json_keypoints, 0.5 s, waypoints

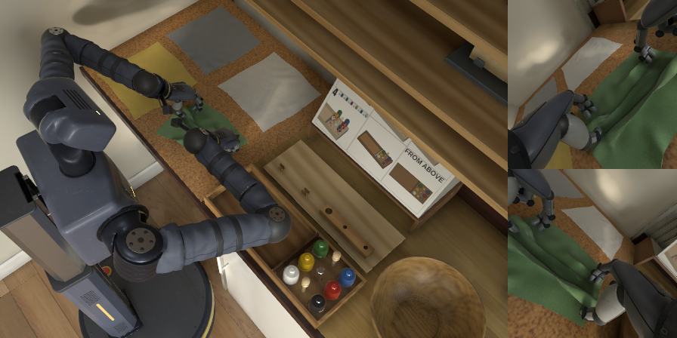R 439 55 15, 0 0 -100, 96 29 0, 52, tips 15 13 124, 24 80 126, 6 82 125, -10 40 66, -21 39 59. L 423 246 14, 0 0 -100, -100 6 0, 29, tips 16 -31 122, 23 -78 125, 6 -72 123, -10 -40 62, -21 -40 56. Base. Camera 67 -691 1332, 27 42 -87, 84 -55 0
{"right": {"points": [438.5, 55.3, 135.2, 403.9, 45.0, 15.1, 473.2, 65.8, 15.2], "thumb": [14.9, 13.4, 124.3], "index": [23.7, 80.0, 125.6], "middle": [6.2, 81.6, 125.4], "ring": [-9.7, 40.0, 66.0], "little": [-21.1, 39.1, 59.3]}, "left": {"points": [422.7, 246.3, 134.4, 398.7, 247.7, 14.3, 447.7, 244.9, 14.5], "thumb": [16.0, -30.6, 122.2], "index": [23.2, -77.6, 125.0], "middle": [6.2, -71.9, 123.3], "ring": [-9.5, -39.9, 62.4], "little": [-21.4, -39.6, 56.2]}, "base": [0.0, 0.0, 0.000]}

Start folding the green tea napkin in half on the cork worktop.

{"right": {"points": [438.7, 55.4, 133.9, 404.3, 45.1, 14.0, 472.6, 65.5, 13.8], "thumb": [14.9, 14.3, 124.3], "index": [23.7, 79.7, 125.6], "middle": [6.1, 80.5, 125.2], "ring": [-9.7, 40.0, 66.3], "little": [-21.0, 39.1, 58.9]}, "left": {"points": [422.5, 246.5, 133.2, 397.9, 247.9, 13.2, 447.4, 245.1, 13.2], "thumb": [15.1, -26.1, 124.0], "index": [23.1, -73.0, 124.9], "middle": [6.2, -69.6, 124.5], "ring": [-10.4, -41.3, 60.3], "little": [-20.9, -40.7, 54.7]}, "base": [0.1, 0.0, 0.000]}
